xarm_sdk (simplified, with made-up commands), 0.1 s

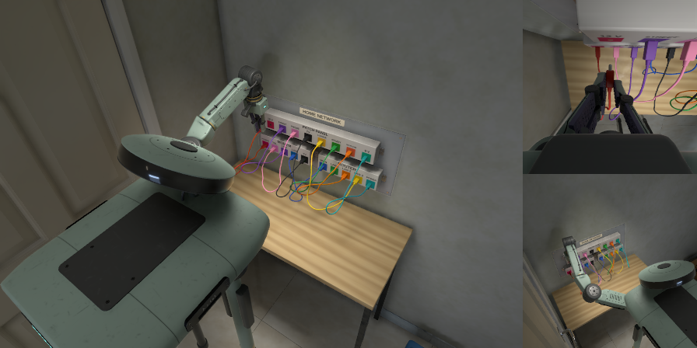R 755 262 332, 15 0 -99, 1 -100 0, 12. Base. Camera -209 -505 1123, 59 48 -65, 59 -81 -6
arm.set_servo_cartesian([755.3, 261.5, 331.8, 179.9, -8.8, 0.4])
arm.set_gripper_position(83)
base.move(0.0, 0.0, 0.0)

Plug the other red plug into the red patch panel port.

arm.set_servo_cartesian([776.3, 261.2, 323.8, 180.2, -9.1, 0.0])
arm.set_gripper_position(0)
base.move(0.1, 0.0, 0.0)
